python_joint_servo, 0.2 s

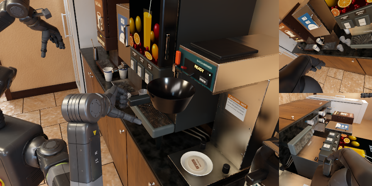R joints 88 126 -11 113 123 -91 -56, 122 -479 494, 60 -60 -53, 70 71 0, 72, tips 15 -13 123, 16 106 124, 6 43 74, -10 40 66, -22 39 59. L joints 159 3 -88 61 117 -107 63, 297 -45 584, 0 0 -100, -100 0 0, 96, tips 15 12 123, 21 -106 124, 4 -106 125, -13 -107 122, -28 -104 102. Torso joints 340. Camera -403 -716 887, 81 32 -49, 37 -93 0
right.servo_j([1.540, 2.197, -0.185, 1.977, 2.155, -1.588, -0.969])
right.gripper.move(0.072)
right.move_thumb(0.015, -0.013, 0.123)
right.move_index(0.016, 0.106, 0.124)
right.move_middle(0.006, 0.043, 0.074)
right.move_ring(-0.010, 0.040, 0.066)
right.move_little(-0.022, 0.039, 0.059)
left.servo_j([2.771, 0.051, -1.544, 1.066, 2.033, -1.867, 1.094])
left.gripper.move(0.096)
left.move_thumb(0.015, 0.012, 0.123)
left.move_index(0.021, -0.106, 0.124)
left.move_middle(0.004, -0.106, 0.125)
left.move_ring(-0.013, -0.107, 0.122)
left.move_little(-0.028, -0.104, 0.102)
torso.move(0.340)

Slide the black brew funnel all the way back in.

right.servo_j([1.529, 2.160, -0.229, 1.950, 2.103, -1.567, -0.998])
right.move_little(-0.022, 0.040, 0.060)
left.servo_j([2.770, 0.049, -1.545, 1.063, 2.033, -1.866, 1.092])
